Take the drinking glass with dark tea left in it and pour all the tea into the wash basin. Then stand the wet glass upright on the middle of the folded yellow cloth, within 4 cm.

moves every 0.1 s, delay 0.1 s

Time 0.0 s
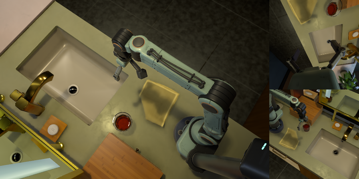C575 R492672315500600500441500419092e547616276

hold
R499506497496503498500
R497515491490508495500
R495530485483515491500
R493545479477520487500
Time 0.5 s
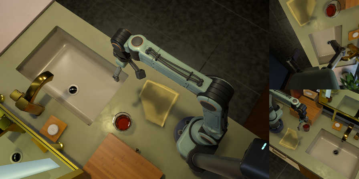C575 R492674314502600495438498422092e546617277

R492558476473523485500
R491567474471524484500
R491572474471525484500
R492575475471525485500
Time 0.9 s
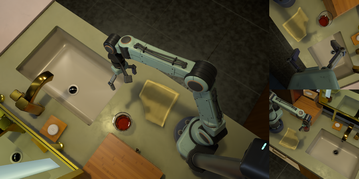C575 R489691307513594467421490440092e541624291

R493575475471525485500
R494575476471525485500
R494570477470525484500
R495564478470525484500
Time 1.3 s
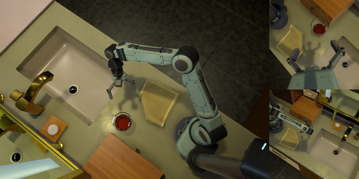C575 R487716299514574434405490469092e536646314

R496551481473523485500
R498538485477520488500
R499523490484514491500
hold
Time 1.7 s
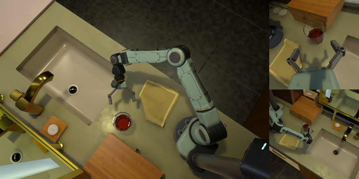C575 R486729295507555417401497490092e537662323

R500505497496504498500
hold
hold
hold
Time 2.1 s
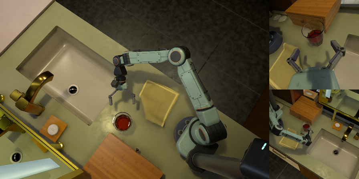C575 R486731294504550414400500496092e539668326

R500501498
R499508487
R499516474
R499524461
R500527455
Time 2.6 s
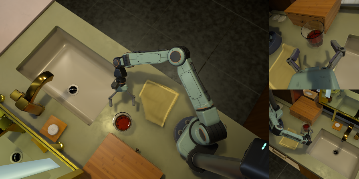C575 R486732291504550414400500496092e539669326

R501526457
R502522463
R502516473
R501511481
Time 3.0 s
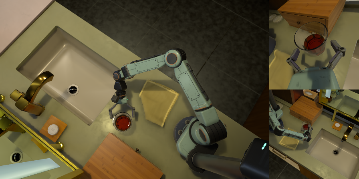C575 R485740278504550414400500496092e536672325

hold
R500503495
hold
R500500499500500500460
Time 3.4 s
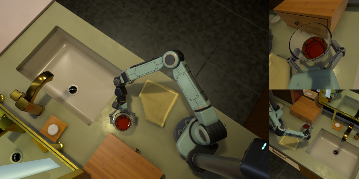C575 R486743274504550414400500496092e535674325

R500500500500500500460
R500500500500500500460
R500500500500500500460
R500500500500500500490
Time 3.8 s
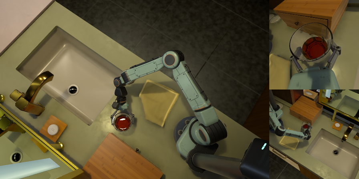C575 R486743273504550414400500496080e535674325

R500500500500500500490
R500500500500500500490
hold
hold
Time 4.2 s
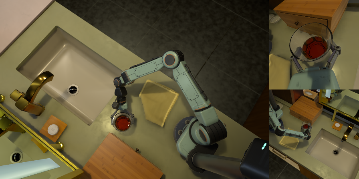C575 R486743274504550414400500496080e535674325

hold
hold
hold
R498492502
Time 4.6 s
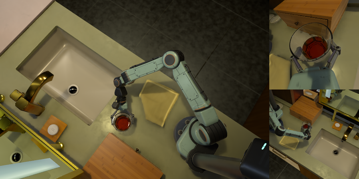C575 R486743274504550414400500496080e535674325

R495483506
R485474517500503500500
R475470528500507500500
R467473538499514500500
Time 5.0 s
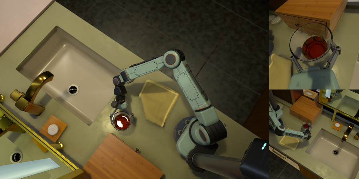C575 R485740275504550414400500496080e536672325

R463479542499520501500
R463487543499525501500
R463493542500527500500
R464499542500528500500
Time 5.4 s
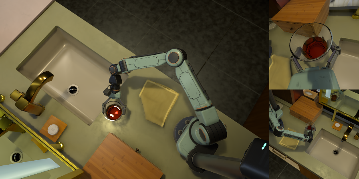C575 R475733286489550414401500512080e538673326

R464505541500528500500
R464510541500528500500
R465515540500528500500
R465520540501528501500
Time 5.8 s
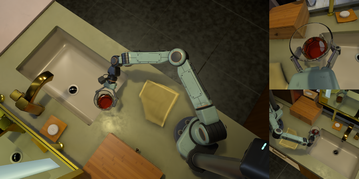C575 R464733299465550420408500540080e541678328

R466523540502527503500
R466527540505526506500
R466530540509524509500
R466533539512522511500
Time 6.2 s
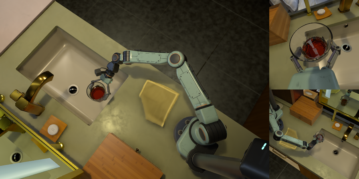C575 R454740310444550434423497564080e541685328

R467534538515520512500
R468535537517518511500
R469536536519517510500
R470536534521517509500
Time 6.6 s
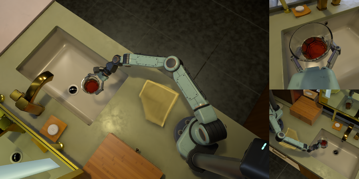C575 R444750322426550455440480577080e539694326

R472535532522516508500
R476532528520513506500
R480527523518511505500
R487518515
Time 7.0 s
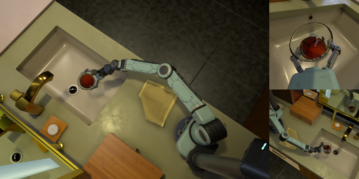C575 R435760332416550478455460580080e533702322

R492510508
hold
hold
R500499500501500500500
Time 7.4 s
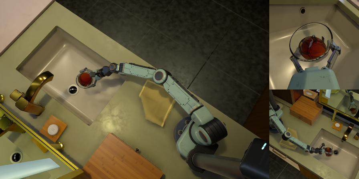C575 R432765336414550488461451578080e529706318

R500499500
hold
R500499501502499500500
R500499500507496501500
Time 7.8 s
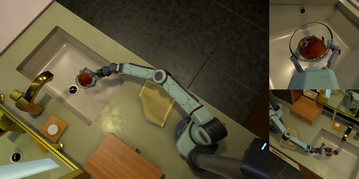C575 R432765336414550489461450578080e529706318

R500499500514492502500
R500499500521488503500
R500499500526485504500
R500499500528484504500
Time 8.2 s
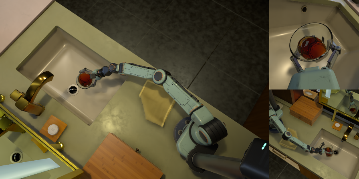C575 R432765336414550489457442569080e529706318

R500499500528484504500
R500499500527484504500
R500499500526485504500
R500499501525486504500
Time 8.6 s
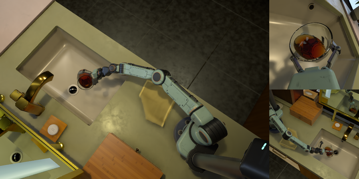C575 R432765336414550489451424543080e527705317

R500499500524486504500
R500499500524486504500
R500500500524486503500
R500500500524486503500
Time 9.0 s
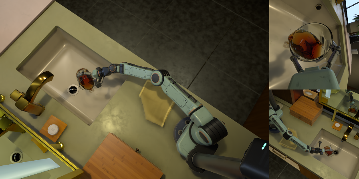C575 R432765336414549489449415514080e526704317

R500499500525486503500
R500499500525486504500
R500499500525486504500
R500500500527485504500
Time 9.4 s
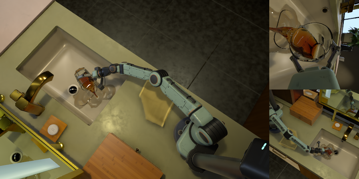C575 R432765336414550489452414485080e525703316

R500500501529483504500
R500500501532482504500
R500499500532481505500
R500499500531482505500
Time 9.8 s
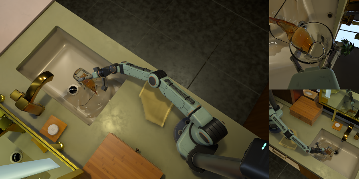C575 R432765336414550489460421454080e524703315

R500499500527484504500
R500499500519489503500
hold
hold
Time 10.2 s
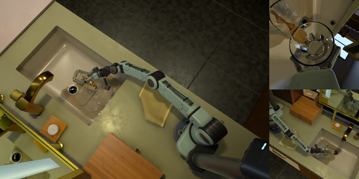C575 R432765336414549488474437427080e522703314

hold
hold
hold
hold
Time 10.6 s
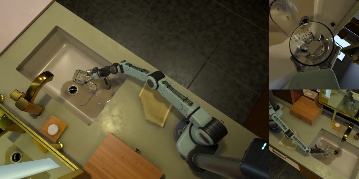C575 R432765336414549488476440424080e522703314

R500500500492505499500
R500500500482510497500
R500500500467519495500
R500500500455525494500
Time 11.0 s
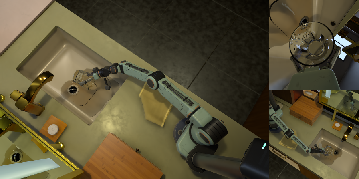C575 R432765336414549489473436428080e522703314

R500499500445532493500
R500499500439535492500
R500499500437536491500
R500499500438535492500
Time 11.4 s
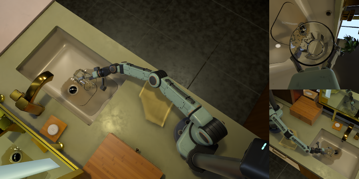C575 R432765336414549489454414478080e525703316

R500499500444531493500
R500499500452527493500
R502496499462520491500
R504492499469514489500
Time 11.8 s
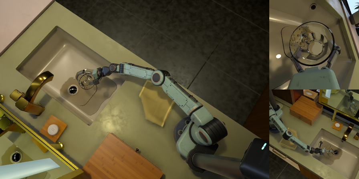C575 R432765336414549488451425545080e527705317

R509485498474509487500
R514477496476507485500
R522469493478506484500
R531462490479506483500
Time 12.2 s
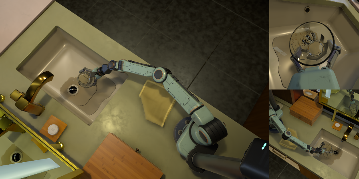C575 R434762335418555483451449571080e529701320

R543457486480506483500
R554455483481506483500
R563456481484505484500
R568459479486504485500
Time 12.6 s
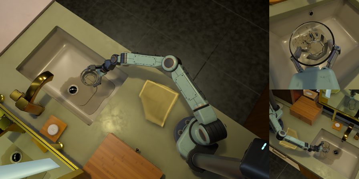C575 R446749331428565474450478584080e542682329

R571463478489503486500e560455512
R573467477491502488500e561459506
R575472477493499491500
R576476476495495494500
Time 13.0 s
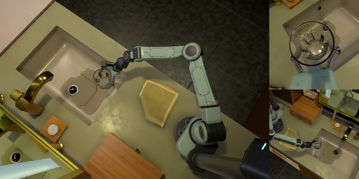C575 R464739326436570469452493587080e556672331

R577480476497492496500
R578484475499490498500
R578488475500490499500
R579493475500490500500
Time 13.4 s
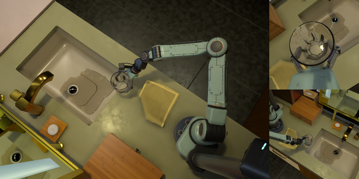C575 R487732319441572463447500585080e574662330

R579499475e561482476
R578504476
R572511477
R563517480
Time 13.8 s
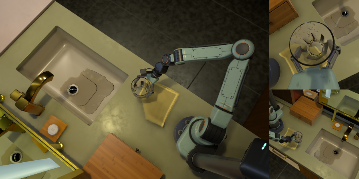C575 R510731311445573459440500580080e592655323

R549522484
R535524488
R522522493
R512518496
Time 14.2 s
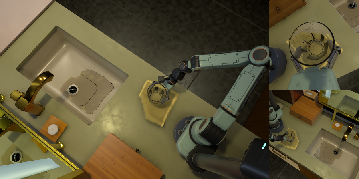C575 R527737306445572459440500580080e604655317

R506512498500499500500
hold
hold
hold
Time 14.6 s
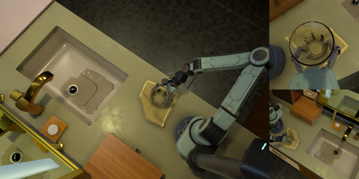C575 R530741305445572458439499580080e605657317

hold
hold
hold
R500502500499500499512
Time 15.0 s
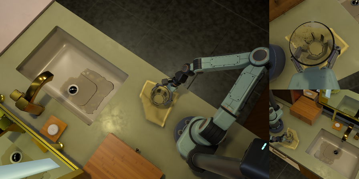C575 R530741305445572458439499579080e605657317

hold
hold
hold
hold
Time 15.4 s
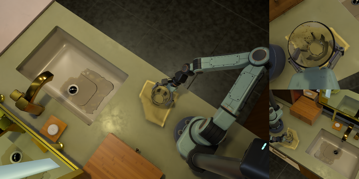C575 R530741305445572458439500579092e605658318

R500500500
R503497503
R511491508
R519482515e513483483
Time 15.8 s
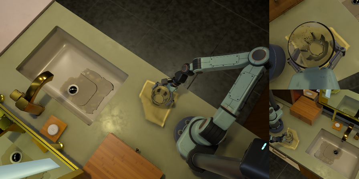C575 R530741305445572458439500579092e605658318

R527473521
R532465524
R532460525
R530460522
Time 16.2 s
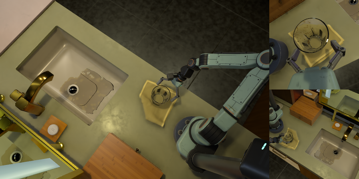C575 R536735310445572458439500579092e609652312

R524464518
R517472513500500500500
R510482508
hold
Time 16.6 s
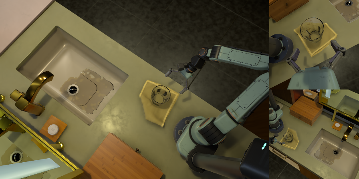C575 R545724316445572458439500579092e610643303

hold
hold
hold
hold
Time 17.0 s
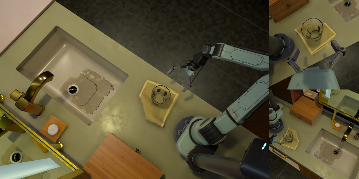C575 R546721317445572458439500579092e610642302

hold
hold
hold
hold
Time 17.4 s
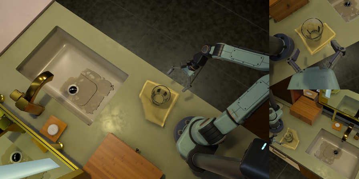C575 R546721317445572458439500579092e610642302

hold
hold
hold
hold
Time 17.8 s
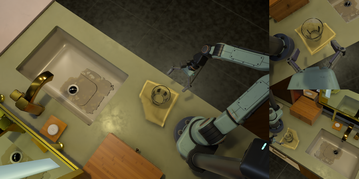C575 R546721317445572458439500579092e610642302

hold
hold
hold
hold
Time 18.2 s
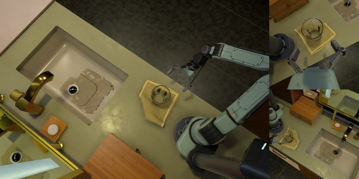C575 R546721317445572458439500579092e610642302

done
